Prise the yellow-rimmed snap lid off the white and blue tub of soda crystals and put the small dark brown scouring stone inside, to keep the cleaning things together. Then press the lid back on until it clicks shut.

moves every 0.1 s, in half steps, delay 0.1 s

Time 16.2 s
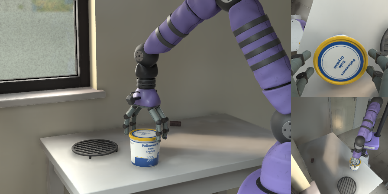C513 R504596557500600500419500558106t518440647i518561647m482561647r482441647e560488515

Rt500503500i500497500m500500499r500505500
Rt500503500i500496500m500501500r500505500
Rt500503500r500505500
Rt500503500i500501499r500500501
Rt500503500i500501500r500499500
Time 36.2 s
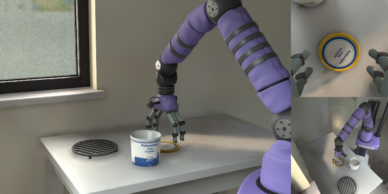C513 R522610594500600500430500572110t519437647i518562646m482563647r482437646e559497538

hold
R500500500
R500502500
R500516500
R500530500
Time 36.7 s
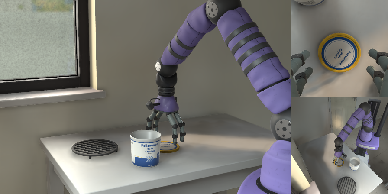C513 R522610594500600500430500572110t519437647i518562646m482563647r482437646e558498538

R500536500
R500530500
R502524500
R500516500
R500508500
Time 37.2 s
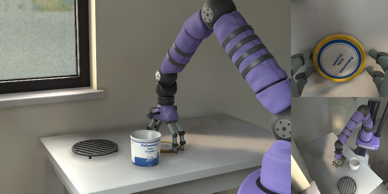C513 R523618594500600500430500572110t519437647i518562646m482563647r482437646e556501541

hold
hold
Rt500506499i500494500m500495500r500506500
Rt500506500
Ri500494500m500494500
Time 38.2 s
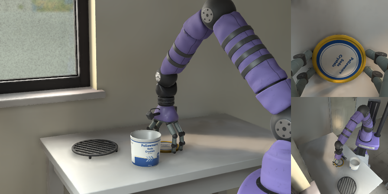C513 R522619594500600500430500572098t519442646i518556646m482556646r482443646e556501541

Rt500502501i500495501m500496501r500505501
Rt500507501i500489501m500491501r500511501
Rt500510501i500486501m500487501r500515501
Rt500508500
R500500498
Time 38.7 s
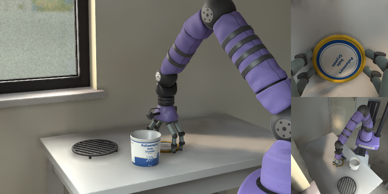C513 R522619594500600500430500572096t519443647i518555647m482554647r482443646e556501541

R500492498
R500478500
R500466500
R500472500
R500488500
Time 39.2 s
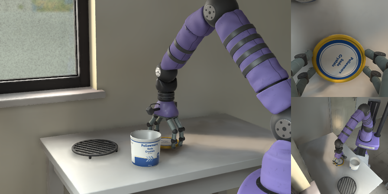C513 R522614594500600500430500572095t519443646i518554647m482554647r482444646e557499540

R500496500
hold
hold
R500476498
R499450496
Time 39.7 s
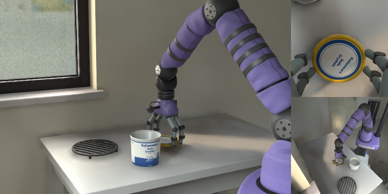C513 R522612594500600500430500572095t519443646i518554647m482554647r482444646e557499539

R494426485500498500500
R486412474500496500500
R477414453500494500500
R467428436500490500500
R459454421500488498500
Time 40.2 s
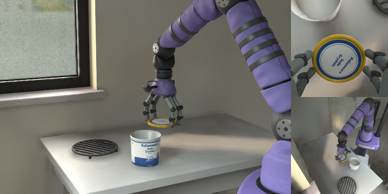C513 R518592586500600500428500569095t519443646i518554647m482554647r482444646e563491529

R456476411500488498500
R455498409500488500500
R458514413498488500500
R467524434498490500500
R476528457500494500500
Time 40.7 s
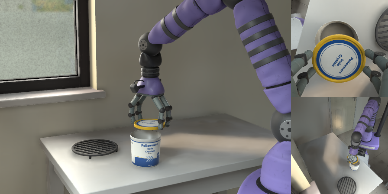C513 R507589563500600500420500560095t519443646i518554647m482554647r482444646e564487518

R489524479500496500500
R497518494
R500516500
R500516500
hold
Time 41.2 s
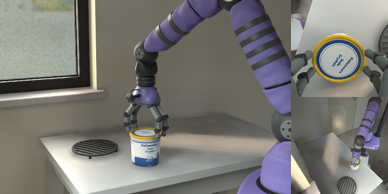C513 R504595559500600500419500558095t519443646i518554647m482554647r482444646e562488517

hold
Rt499505501i500490501m500491501r500510501
Rt500502500i500497500m500497500r500503500
Rt500499500i500501500m500501500r500499500
Rt500499500i500501500m500501500r500499500
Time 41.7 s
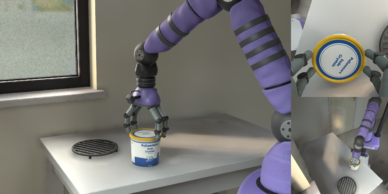C513 R504595559500600500419500558097t519442646i518555646m482555647r482443646e561488518

Rt500498500i500502500m500502500r500498500
Rt500498500i500502500m500502500r500498500
Rt500495500i500506500m500507500r500495500
Rt500496500i500506500
hold
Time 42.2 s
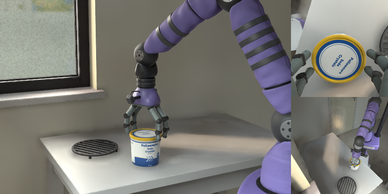C513 R505596559500600500419500558106t519438646i518560647m482560647r482439646e561488518

R500500500
hold
Rt499501500
R502496500
R502484498
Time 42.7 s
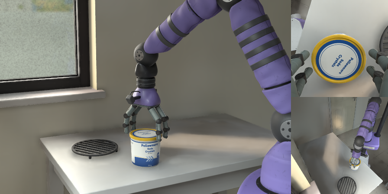C513 R504596559500600500419500558110t518437646i518563647m482563647r482437646e561488518

R502472498
R500478498
hold
R500500500
hold
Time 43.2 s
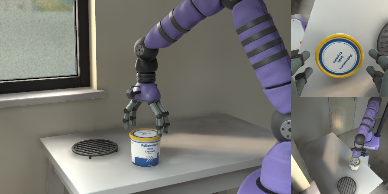C513 R505592558500600500419500558109t518437646i518563647m482563647r482437646e563487517

Rt500503500i500497500m500497500r500504500
Rt500509500i500491500m500492500r500510500
Rt500512500i500488500m500488500r500514500
Ri500488500m500488500r500514500
Rt500506500i500488500m500488500r500512500
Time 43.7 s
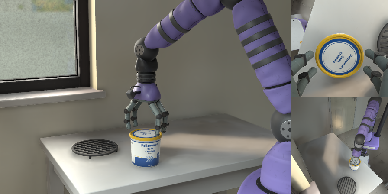C513 R505592558500600500419500558090t518447646i518553646m482554647r482448646e563487517

Rt500504500i500495500m500495500r500506500
Rt500505500i500495500m500495500r500504500
Rt500506500i500497500m500496500r500502501
Rt500499500i500493500m500493500r500507500
Rt500499500i500498500m500498500r500501500
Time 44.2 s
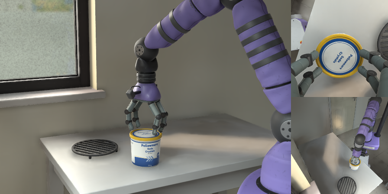C513 R505592558500600500419500558073t518455646i518544646m482544647r482457646e563487517

Rt500499500
Rt500506500i500495500m500495500r500504500
R500502500t500503500i500501500m500501500r500498500
R500508500t500503500
R500514500
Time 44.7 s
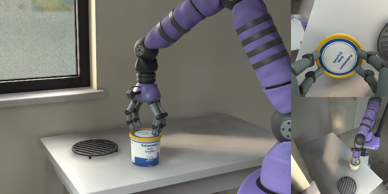C513 R505592558500600500419500558067t518457646i518540647m482540647r482460646e563487517

R502518500
R502522498
R502528500m500502500r500499501
R502534500i500502501
R502536500m500502501r500499502
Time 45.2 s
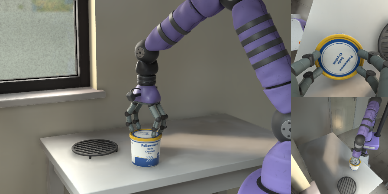C513 R505593558499600501419499558068t518457646i518542646m482542646r482458645e562487517

R498502502500500500500r500500502
Rt501501501
Ri500501501m500500501
Rt500501500i500499500m500499500r500501501
R500504500
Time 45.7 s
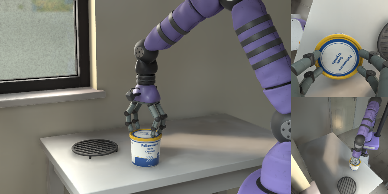C513 R504593559500600501419500558070t519458647i518544647m482543647r482457647e562487517

R500502500i500498500m500499500
R500500500
R500498500m500499500
R500490500r500501500
R502484500
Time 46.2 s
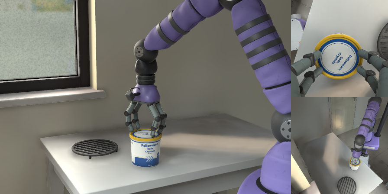C513 R504593559500600500419500558067t518459647i518542647m482542647r482458647e562487517

R502486500
hold
hold
R500482500t500499500i500501500m500501500r500499500
R500462500t500493500i500507500m500506500r500493500
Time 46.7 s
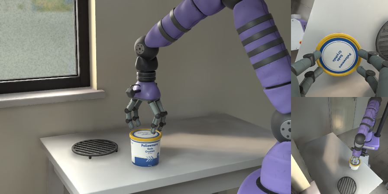C513 R504590559500600500419499558067t518459647i518542647m482542647r482458647e564487516

R500444500t500488500i500512500m500512500r500488500
R500438500t500484500i500516500m500516500r500483500
R500446500t500484500i500516499m500516499r500484499
R500460500
R500480500m500506500
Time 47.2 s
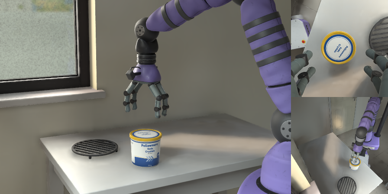C513 R504576559499600501419499558104t518440647i518560647m482559647r482440647e568484514

Rt500499500i500502500m500502500
hold
hold
hold
hold
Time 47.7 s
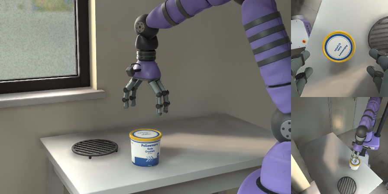C513 R504575559500600501419499558110t518437647i518563646m482563647r482437646e569484514

R500498500
hold
hold
hold
hold
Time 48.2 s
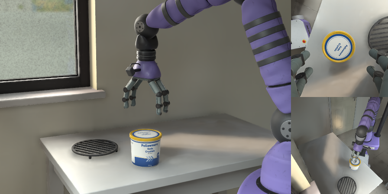C513 R504574559500600501419499558110t518437647i518563647m482563647r482437646e569484513

hold
hold
hold
hold
hold
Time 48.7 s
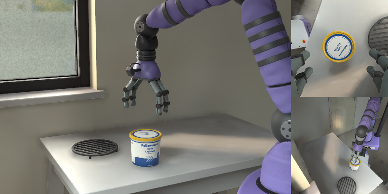C513 R504574559500600501419499558110t518437647i518563647m482563647r482437646e569484513

done
